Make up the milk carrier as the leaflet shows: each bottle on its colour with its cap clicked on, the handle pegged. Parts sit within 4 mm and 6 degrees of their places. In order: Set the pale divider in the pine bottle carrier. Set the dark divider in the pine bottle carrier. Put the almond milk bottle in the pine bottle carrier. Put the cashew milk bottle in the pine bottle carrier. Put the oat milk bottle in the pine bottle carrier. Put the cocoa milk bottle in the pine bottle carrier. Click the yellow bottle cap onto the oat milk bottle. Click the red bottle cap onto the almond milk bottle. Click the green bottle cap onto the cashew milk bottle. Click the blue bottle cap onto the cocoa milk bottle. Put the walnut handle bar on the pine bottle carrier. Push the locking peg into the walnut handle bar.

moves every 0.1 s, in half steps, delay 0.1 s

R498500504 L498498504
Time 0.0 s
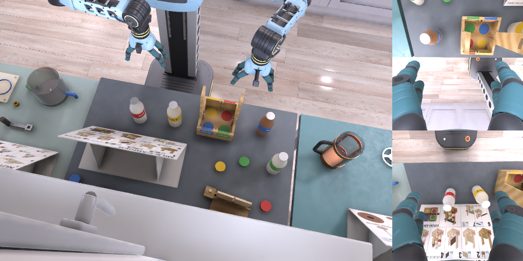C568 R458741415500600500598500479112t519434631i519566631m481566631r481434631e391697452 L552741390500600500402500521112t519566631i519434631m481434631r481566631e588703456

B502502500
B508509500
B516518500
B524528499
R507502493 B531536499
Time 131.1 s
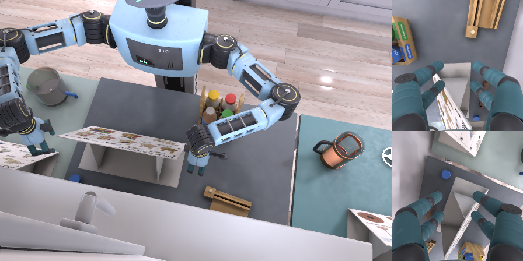C568 R379747336500600500483500599046t519469631i519531631m481531631r481469631e354713406 L505764324500600500475500403043t518529631i519471631m481471631r481529631e570723362

hold
R500500484498502500500 L497512488502500504500
R500502466496504500500 L491526473503502510500
R497516441496506502500 L482548448506502519500
R494536427496506502500 L472566428507502525500
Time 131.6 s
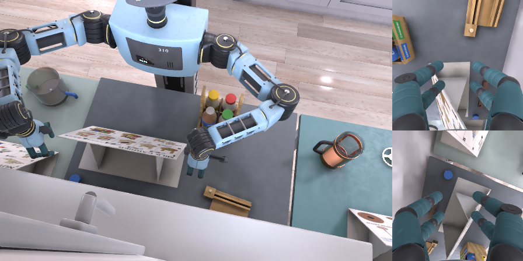C568 R378748332500600499485501599046t519469631i519531631m481531631r481469631e356713403 L503768321495600502475501403043t518529631i519471631m481471631r481529631e569725361

R495564437 L459580415509502531500
R495590459 L447586413508504537500
R496606481496502502500 L430588422508504539500
R496612496 L417584432507504541500
R500614500 L404580443507504541500
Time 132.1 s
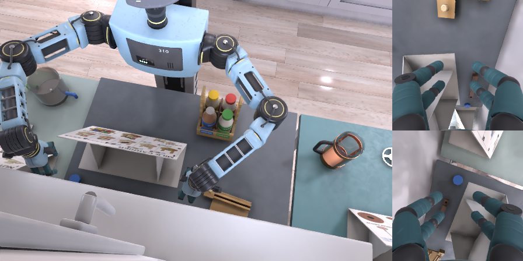C568 R378766322499600497487503599046t519469631i519531631m481531631r481469631e358719398 L491785303471595511471502404043t518529631i519471631m481471631r481529631e559734354

R500614502 L395576454507502541500
R502616500502500496500 L385570467507502541500
R504614500505500493500 L379564480508502539500
R506612501505500489500 L376552492506502535500
R506610501506500487500 L379544502505502529500
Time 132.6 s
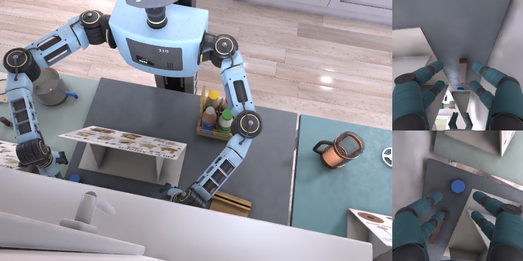C568 R378790322502600500487501599046t519469631i519531631m481531631r481469631e358729397 L467799296447583519468501405043t518529631i519471631m481471631r481529631e540746349

R506600501505502489500e516542482 L392532508502500518500
R506586501505502491500e518536482 L410524512
R506562503503500492500e514526487 L432516512500498504500
R506542503 L452510511
R504522502500500498500 L473504509
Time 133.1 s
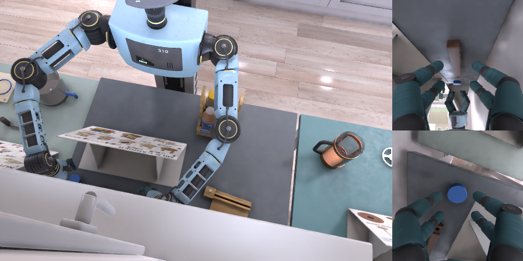C568 R379808322510599503488498599046t519469631i519531631m481531631r481469631e361736394 L448805298440578520468500405043t518529631i519471631m481471631r481529631e526750348

L489500505
R502502502
hold
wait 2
R502510502 L503508510500496500500
R502522502 L504520519500490500500
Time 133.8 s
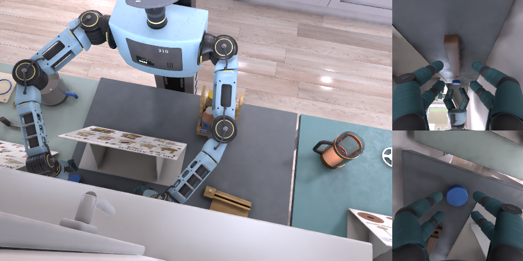C568 R379809322510599503488498599046t519469631i519531631m481531631r481469631e361737394 L446805298440578520468500405043t518529631i519471631m481471631r481529631e524750348

R502534502 L506536519500490500500
R502538500t500501500i500499500r500501500 L506544515500492500500t500499500i500501500r500499500
R502534500t500505499i500492499m500493499r500508499 L503542508t500494499i500509498m500509498r500491498
R502528502t500503500i500497500m500497500r500503500 L502532504t500497500i500503500m500503500r500497500
R502516502498500500500t500507498i500490498m500490498r500510498 L502518502t500493498i500512497m500512497r500488497
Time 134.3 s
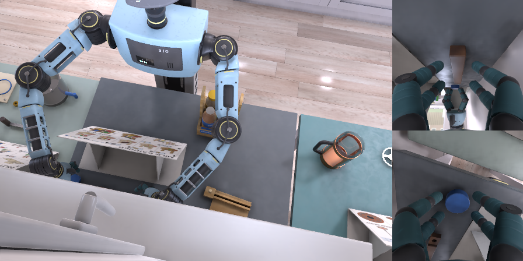C568 R379816322510599504488498599042t519471631i519529631m481530631r481471631e362739393 L447812300439578517473500404039t518528631i519472631m481472631r481527631e528753350

Rt500499500i500501500m500501500r500499500 Lt500500501i500499501m500499501r500502501
Rm500502501
Rt500504501i500496501m500496501r500504501 Lt500497501i500502501m500503501r500498501
Rt500511501i500489501m500490501r500511501 Lt500489500m500509500r500493500
Rt500511500m500489500 Lt500492500i500505500m500505500r500495500
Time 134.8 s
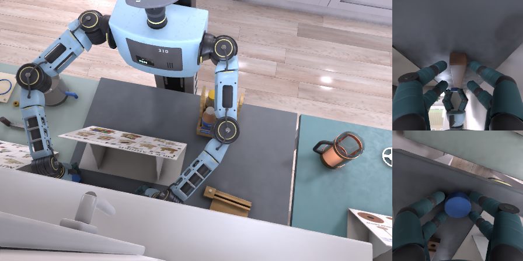C568 R380818322510599503488498599032t519475631i519524631m481524631r481476631e363740393 L447814300439578517474500404029t518523631i519478631m481478631r481522631e527754350

Rt500506498i500490497m500490497r500510497 Lt500495500i500505500m500505500r500495500
Rt500515493i500475488m500475488r500524488 Lt500501500i500501500m500504500r500496500
Rt500524488i500463477m500463478r500537478 Lt500490496i500515495m500514495r500486495
Rt500524488i500463477m500464478r500537477 Lt500481491i500528486m500525487r500475487
Rt499523488i500462476m500464478r500538476 Lt500477488i500533482m500528483r500472483
